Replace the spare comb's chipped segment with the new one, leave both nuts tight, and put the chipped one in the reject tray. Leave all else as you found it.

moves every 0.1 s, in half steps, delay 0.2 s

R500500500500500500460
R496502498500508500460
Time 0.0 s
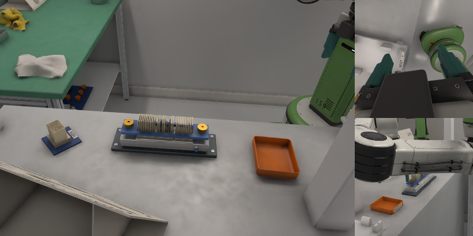C539 R614590426500600500463500593094e689541458

R490506498500520500460
R479514494500540500500
R467524491500564500460e476522462
R455530491500582500461e468528453
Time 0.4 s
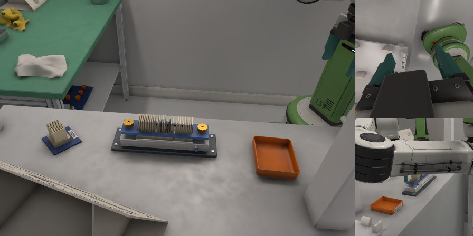C539 R612591425500600500477500597075e688544455

R450530493500592500500e462532448
R446528498500596500500e460530450
R443526504500596500500e459528451
R441522508500596500500e454524452
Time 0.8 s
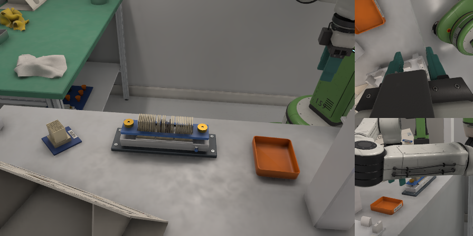C539 R602597423500600500540500592039e681550445

R441520511498596501500e453520456
R441516513498596501500e448518457
R441514513500596500500e445518457
R439514515500596500500e445512460
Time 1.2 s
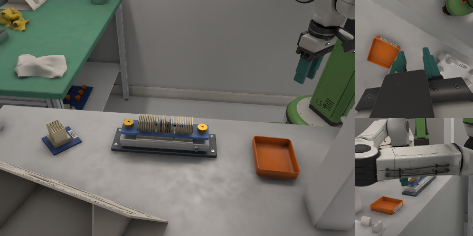C539 R589602426500600500590500544036e671554435

R440514516500594500500e448512463
R448510515500584500500e452514467
R455506512500570500500e457510474
R462506511501558502500e463504481
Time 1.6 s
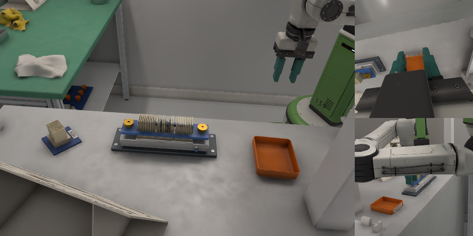C539 R577605429501600500598499479036e659557427

R467508510501554502500
R468506509498552501500
R467504510498550501500
R468506509500548500500
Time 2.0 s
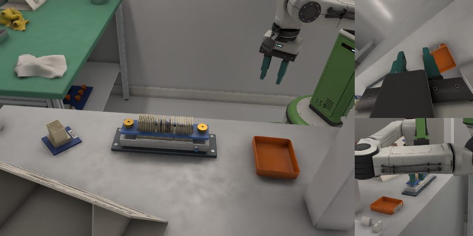C539 R569606431500600500579500438036e651558423

R470506507500548500500e460536487
R472504508500544500500e461548488
R474504509500540500500e465536490
R475506508500540500500e467514491
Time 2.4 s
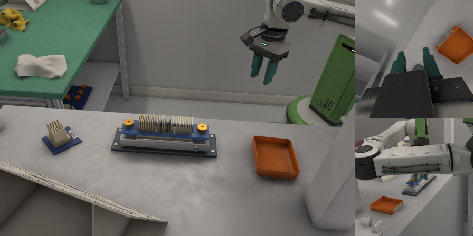C539 R563607432500600500557500418036e643564421

R472504508500544500500e467512491
R472506508500542500500e465518493
R477504507500536500500
R485502504500524500500
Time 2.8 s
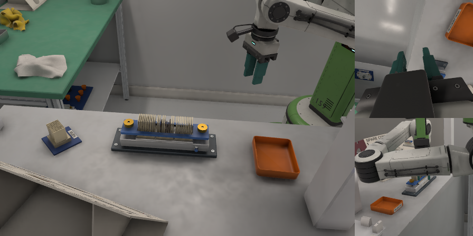C539 R557609434500600500526500404036e636568419

R494500502
hold
hold
hold
